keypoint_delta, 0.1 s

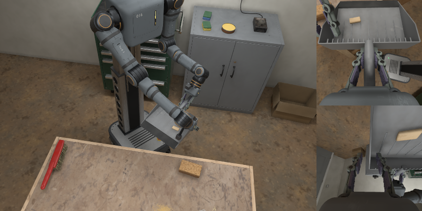R 219 1197 866, 35 83 43, -78 0 63, 39. L 170 1203 999, -45 71 -55, -77 0 63, 20. Camera 1299, 2 76 64, 100 -3 0

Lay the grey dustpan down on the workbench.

R499500500471499526532499477 L500500501516499485484498511
